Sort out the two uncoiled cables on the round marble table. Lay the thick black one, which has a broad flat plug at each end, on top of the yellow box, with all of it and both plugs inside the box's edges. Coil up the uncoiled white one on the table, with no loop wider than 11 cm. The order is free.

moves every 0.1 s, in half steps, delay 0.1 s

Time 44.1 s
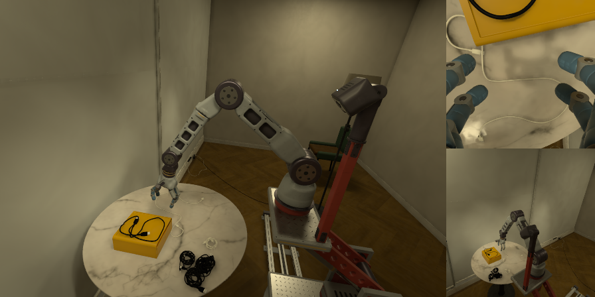C523 R446669470482598503402482512074t518451647i518541646m482542647r482459647e512528460

R551514564529400504500t500509500i500495500m500495500r500505500
R547514560531404504500t500508500i500496500m500496500r500504500
R537512547527420502500
R527510535520438499500t500505500
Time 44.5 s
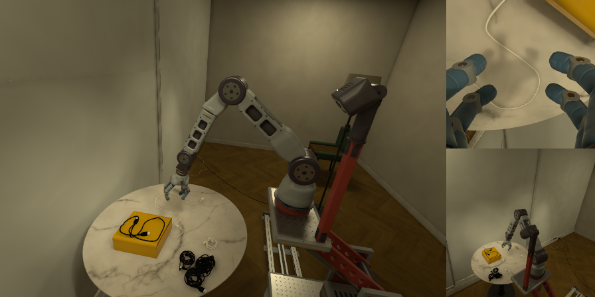C523 R455672483474596507418483445057t518461647i518535647m482534647r482466647e515527467

R522508529518450500500t500501500
R520508530518454500500t500505499i500492499m500492499r500508499
R515506524514464500500t500502500i500499500m500499500r500501500
R508502515510476499500t500506499i500494499m500494499r500506499
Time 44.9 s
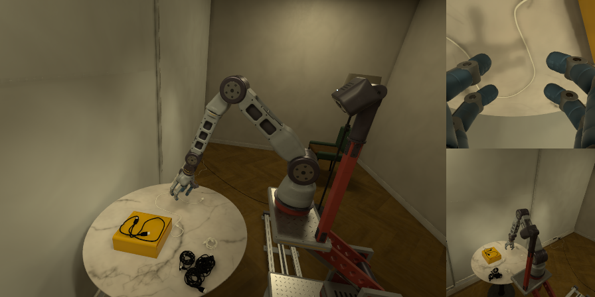C523 R460674488472595509443491418048t518466646i518530646m482530646r482470646e516527471

R505500509506488499500t500501500i500504500m500504500r500497500
Rr500497500
Ri500504501
R498500500502500500500
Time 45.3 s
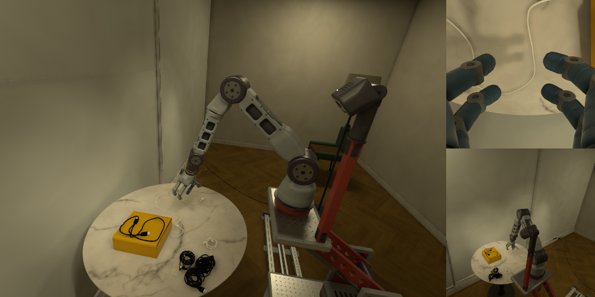C523 R461674490471595510450494414047t518468646i518531646m482531646r482469646e517527471

hold
R500500500
hold
hold
